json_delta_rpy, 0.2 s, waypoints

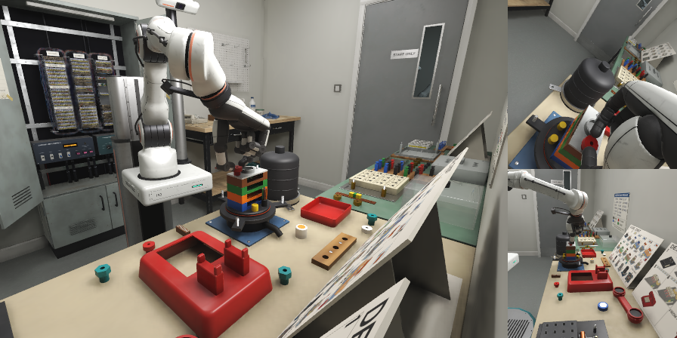R 604 14 168, 0 3 -100, -20 98 3, 8, tips 25 45 155, 25 86 157, 9 64 89, -14 60 80, -31 59 73. Base. Camera 1123 -361 361, -74 61 -29, 63 77 1

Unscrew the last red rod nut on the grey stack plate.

{"arm": {"position": {"x": 0.8, "y": 1.3, "z": -0.9}, "rotation": {"roll": 0.2, "pitch": 1.0, "yaw": 7.5}, "grip": 0.00, "thumb": {"thumb_x": 2.0, "thumb_y": 25.0, "thumb_z": -13.0}, "index": {"index_x": 5.0, "index_y": -23.0, "index_z": -13.0}, "middle": {"middle_x": 0.0, "middle_y": 0.0, "middle_z": -0.1}, "ring": {"ring_x": -0.2, "ring_y": 0.3, "ring_z": -0.4}, "little": {"little_x": 0.9, "little_y": 0.0, "little_z": 0.5}}}
